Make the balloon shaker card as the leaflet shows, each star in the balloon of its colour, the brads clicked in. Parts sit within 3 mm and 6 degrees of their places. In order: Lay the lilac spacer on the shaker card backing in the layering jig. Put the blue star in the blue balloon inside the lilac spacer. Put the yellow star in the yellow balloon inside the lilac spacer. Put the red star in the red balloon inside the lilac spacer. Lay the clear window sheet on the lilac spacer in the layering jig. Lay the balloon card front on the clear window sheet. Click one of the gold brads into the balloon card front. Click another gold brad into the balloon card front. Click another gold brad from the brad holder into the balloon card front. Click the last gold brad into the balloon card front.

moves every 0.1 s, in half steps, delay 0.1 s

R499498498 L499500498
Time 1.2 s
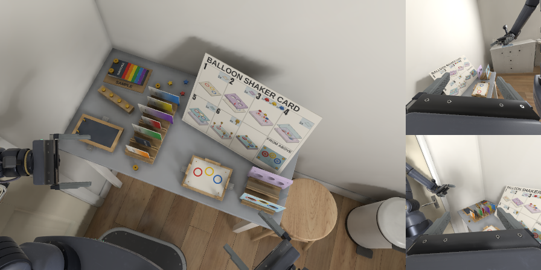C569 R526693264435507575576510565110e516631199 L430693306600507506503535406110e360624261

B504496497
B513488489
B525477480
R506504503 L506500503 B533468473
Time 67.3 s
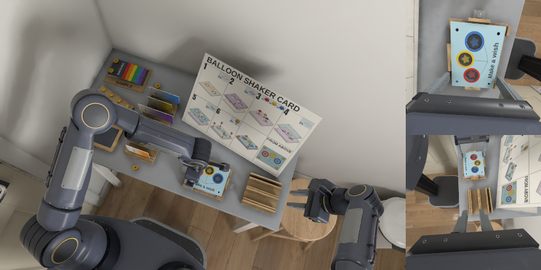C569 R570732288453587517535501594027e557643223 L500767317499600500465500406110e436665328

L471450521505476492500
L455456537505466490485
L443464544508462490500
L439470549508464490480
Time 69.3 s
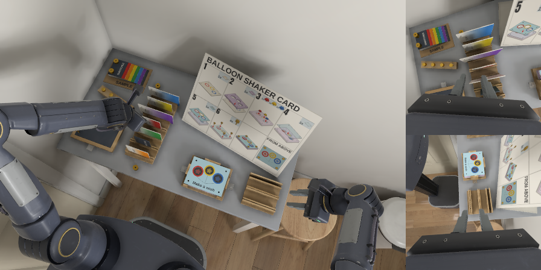C569 R570732288453587517535501594027e557643223 L448743361513592537580513441036e393636306

L449510538508464490500
L450514540508464490500
L450518540508464490500
L448524541508462490500
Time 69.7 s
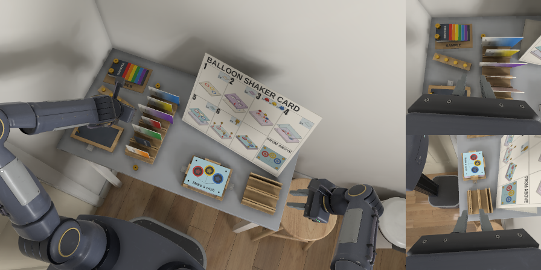C569 R570732288453587517535501594027e557643223 L437746369509589545593509464031e392636306

L450532540508462490500
L455536537508466490497e509522532
L464540533508470490500
L473536525507474493500
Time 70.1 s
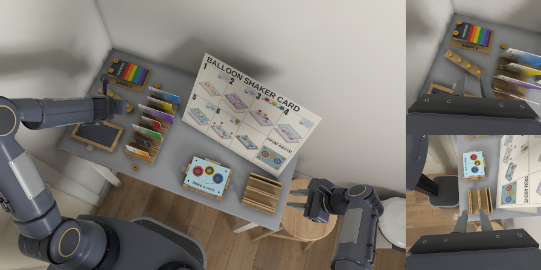C569 R570731288453587517535501594027e557643223 L428753377503586551599503489030e395639311

L484528515504482495500
L491516508502490496500
R499498498
hold
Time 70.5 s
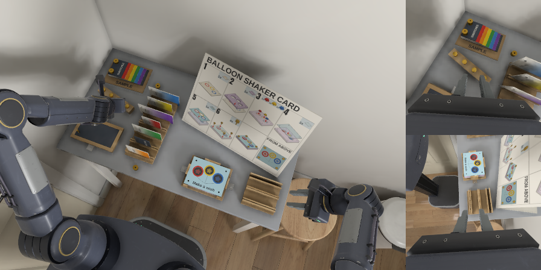C569 R570732288453587517535501594027e557643223 L425758381500585553600500500028e395643316

hold
hold
hold
L501500497
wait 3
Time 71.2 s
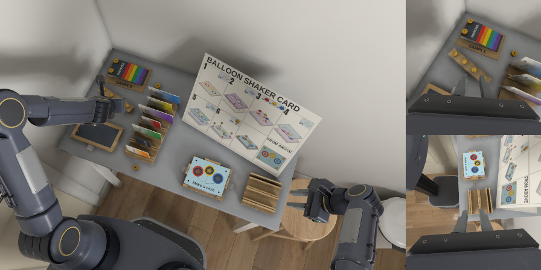C569 R570731288453587517535501594027e557643223 L425758380500585553600500501028e395644316

L500510514
L501522531501498502500
L500532536
L499532532
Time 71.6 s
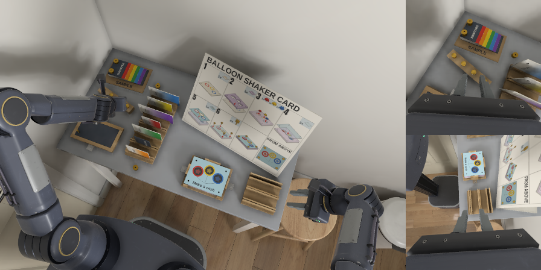C569 R570731288453587517535501594027e557643223 L425761384499585553600500501028e396646319

L500530522
L500524512
L499514503
hold
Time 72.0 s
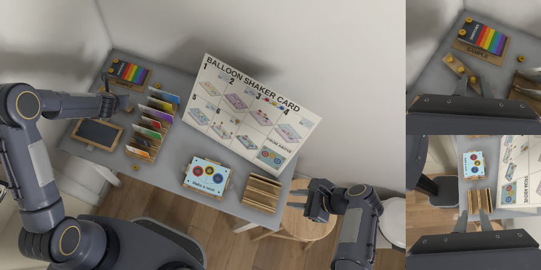C569 R570731288453587517535501594027e557643223 L425767389499585553600501502028e398652324

hold
L499498498502500499472
hold
hold
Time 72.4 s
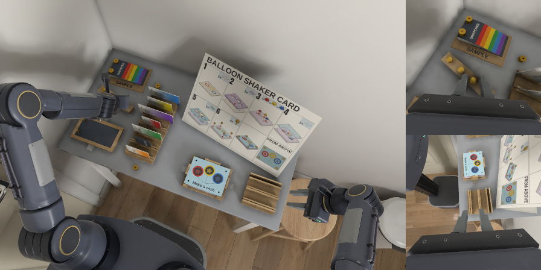C569 R570731288453587517535501594027e557643223 L425768389499584554600500502028e398652325

hold
hold
hold
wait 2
L499476498500502500500
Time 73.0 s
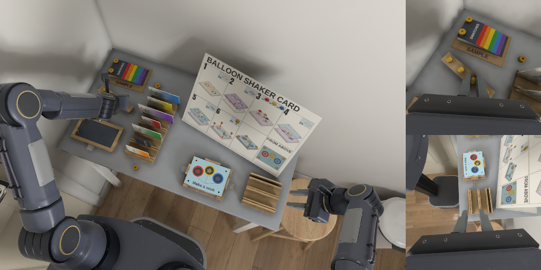C569 R570731288453587517535501594027e557643223 L425768389499584554600500502013e398652325

L503452493500504500500
L517428479500512500500
L535416463500518500500
L553418449500522500500
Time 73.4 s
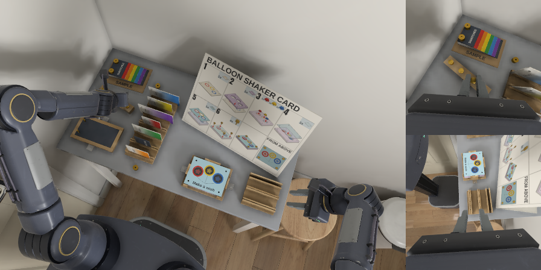C569 R570731288453587517535501594027e557643223 L426761388500584554600500499013e397646319

L565428438498524501500
L574440430498524501500
L579452427499524498500
L583468426499524498500
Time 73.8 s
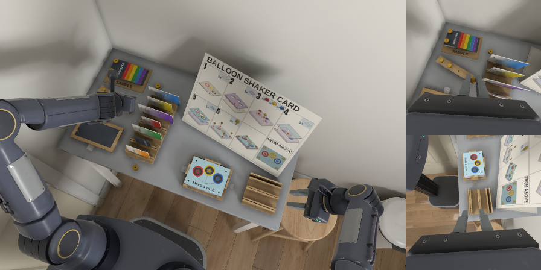C569 R570731288453587517535501594027e557643223 L438745378508584553599501483013e396636308

L587480424500526500500
L590492422500526500500
L591500424500524500500
L591512424499524498500
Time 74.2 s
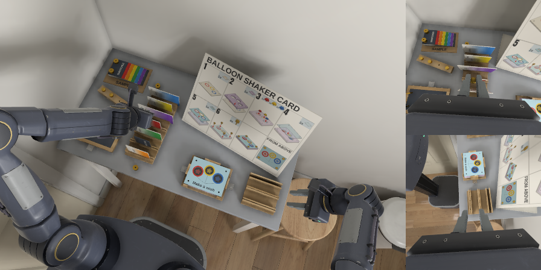C569 R570732288453587517535501594027e557643223 L458739360519584550593501464013e400633304

L588520426499522498500
L584528428500522500500
L583534429500522500500
L584542428499522498500
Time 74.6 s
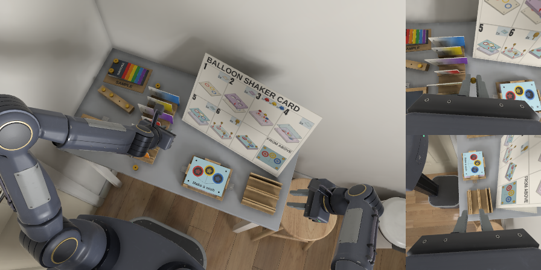C569 R570732288453587517535501594027e557643223 L477743345527585546586500449013e410635307

L580546433501520497500
L569548441502518499500
L553546453500516500500
L536540467499514498500
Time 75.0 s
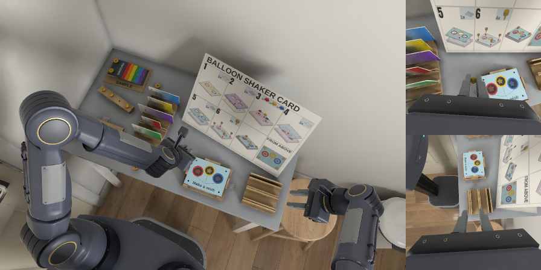C569 R570732288453587517535501594027e557643223 L492751333533584543579500438013e426641312

L518532481499512498500
L506518491
hold
hold
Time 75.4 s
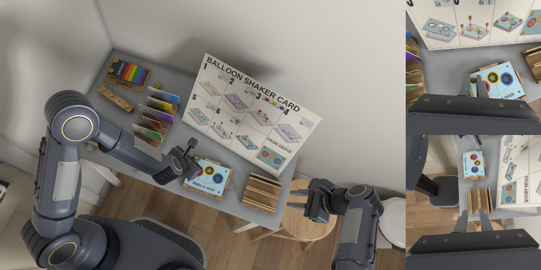C569 R570732288453587517535501594027e557643223 L499760327537584539573500431013e433647316

hold
hold
hold
L496498501
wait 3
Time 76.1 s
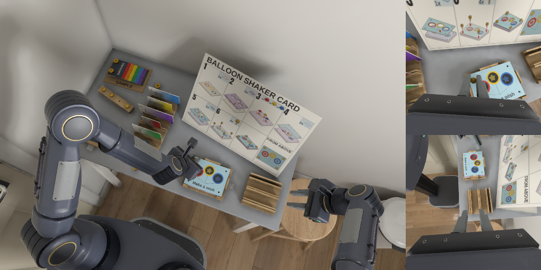C569 R570732288453587517535501594027e557643223 L499760327537584539573500431013e432647316

L503508505
L508518509
L507524507
L501522502
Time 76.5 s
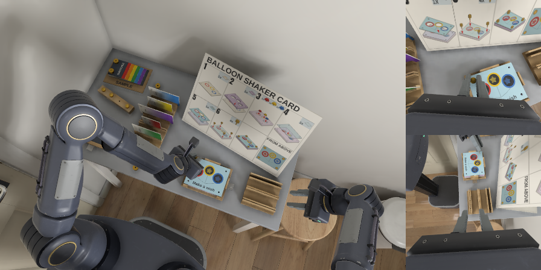C569 R570732288453587517535501594027e557643223 L501762329537584539573500431013e434649317

L498520501
L497522499
L497520499
L497522499
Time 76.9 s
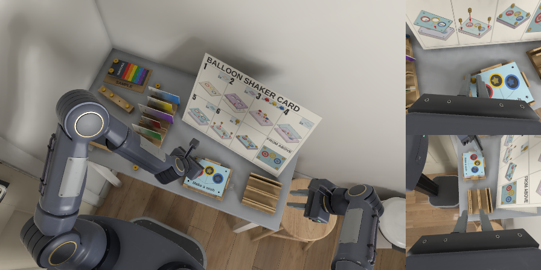C569 R570731288453587517535501594027e557643223 L501766329537584539573500431013e436652320

L497524499
hold
hold
L497518499
hold
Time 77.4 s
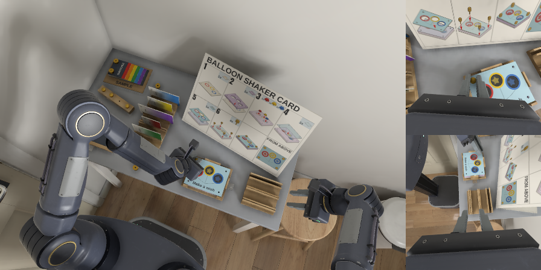C569 R570732288453587517535501594027e557643223 L501767329538584540573500431013e436654320

L497512499
L497506499
L496500498
L496496498498500501514
L496494498
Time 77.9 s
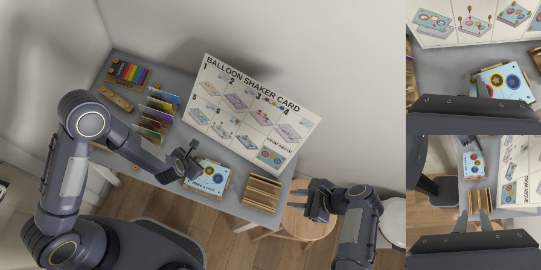C569 R570732288453587517535501594027e557643223 L501767329537584539573500431013e436653320

hold
hold
hold
hold
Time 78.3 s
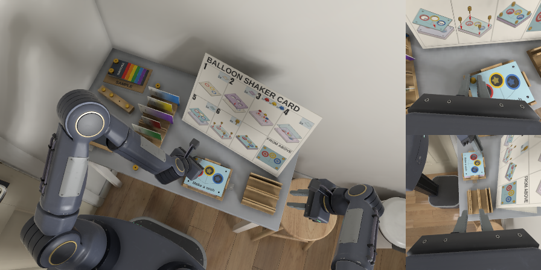C569 R570731288453587517535501594027e557643223 L501766329537584539573500431023e436653320

L497494499
L495474503500498500500
L488452508500494500500
L464438526498488501500
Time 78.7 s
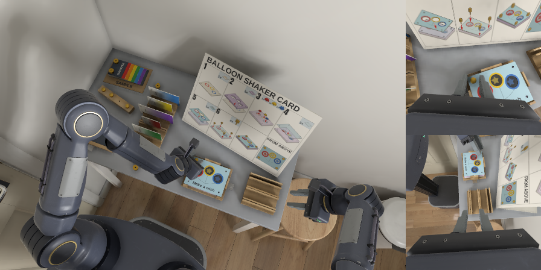C569 R570732288453587517535501594027e557643223 L500764329537585539573500432027e435651319

L437440543497482502500
L420448557497478502500
L412456562497478502500
L407466563497480502500
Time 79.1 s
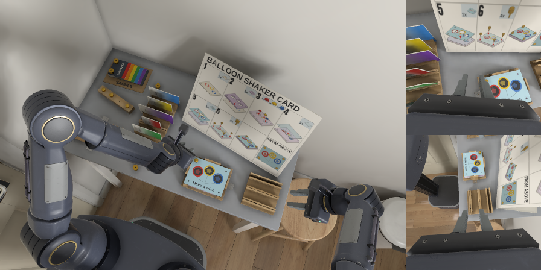C569 R570731288453587517535501594027e557643223 L490752337531586541580499440027e423641312

L406472561496480501500
L406478561497480502500
L406482561497480502500
L403486561497480502500
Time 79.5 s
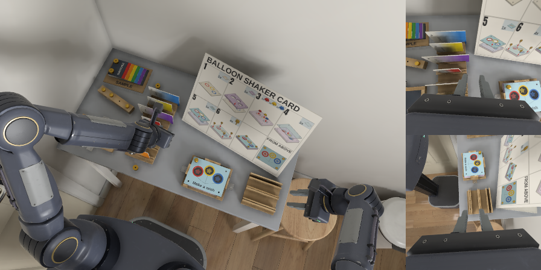C569 R570731288453587517535501594027e557643223 L471746350524587543588499453027e408636308

L402488562497478502500
L403494563497478502500
L403500563497476502500
L406512564497474502500
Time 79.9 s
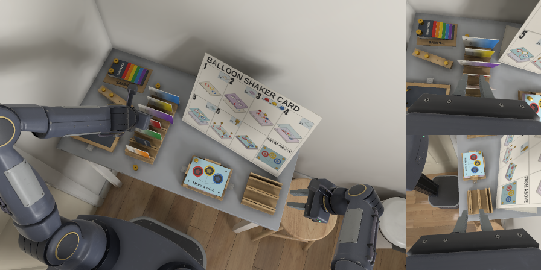C569 R570731288453587517535501594027e557643223 L451744363517588544594499467027e398635306

L416524562497472502500
L440544551497472502500
L466554536497476502500
L490550521497484502500
